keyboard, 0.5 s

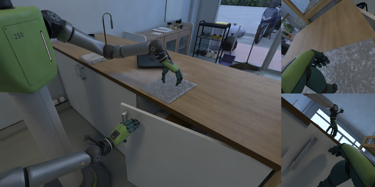R -57 601 543, 52 64 56, 44 -77 47, 96, tips 15 -12 123, 21 106 124, 4 106 125, -13 107 122, -28 104 102. L 175 449 780, 1 100 0, -93 1 38, 62, tips 15 -8 124, 21 -85 126, 4 -85 125, -12 -87 122, -28 -88 110. Camera 1383, 0 56 83, 100 0 0

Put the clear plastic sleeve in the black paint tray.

R> f1 L> f5
